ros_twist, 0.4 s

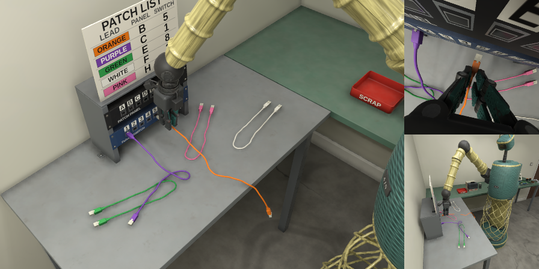R 794 -301 116, 11 -6 -99, -56 -83 -1, 12. Base. Camera 496 615 1029, 14 -68 -72, -98 -18 -2

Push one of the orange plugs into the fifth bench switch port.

twist: {linear: {x: 0.022, y: -0.013, z: -0.008}, angular: {x: -0.05, y: -0.08, z: 0.02}}
gripper: {position: 0.000}
cmd_vel: {linear: {x: 0.000, y: 0.000}, angular: {z: 0.000}}
